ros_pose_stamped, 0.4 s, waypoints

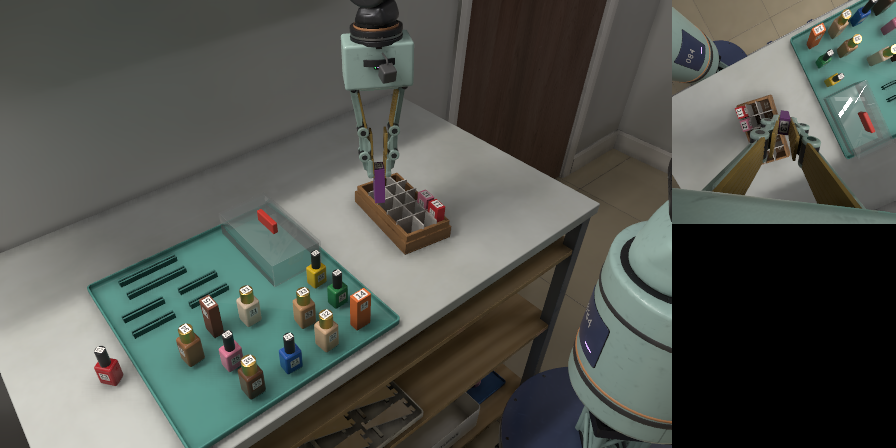R 581 -114 186, -5 11 -99, 98 18 -3, 19. Base. Camera 528 831 827, 11 -76 -64, -99 -13 -2
pose: {position: {x: 0.5805, y: -0.1144, z: 0.1862}, orientation: {x: -0.639, y: -0.767, z: -0.026, w: 0.055}}
gripper: {position: 0.0190}
base: {forward: 0.0000, left: 0.0000, turn_left: 0.000}

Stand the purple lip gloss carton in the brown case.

pose: {position: {x: 0.5101, y: -0.2059, z: 0.1662}, orientation: {x: -0.455, y: -0.888, z: -0.031, w: 0.057}}
gripper: {position: 0.0145}
